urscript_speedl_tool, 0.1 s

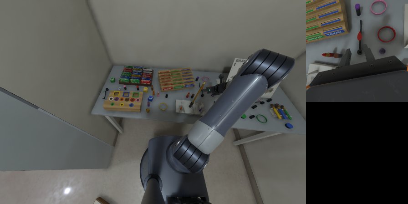R 441 651 537, -14 80 59, 97 0 23, 40. Base. Camera 742, 0 84 54, 100 0 0

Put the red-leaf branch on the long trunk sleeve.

speedl(in_tool([-0.064, 0.001, 0.073, -0.02, 0.00, 0.03]), a=5)
rq_move(162)
set_base([0.000, 0.000, 0.00])
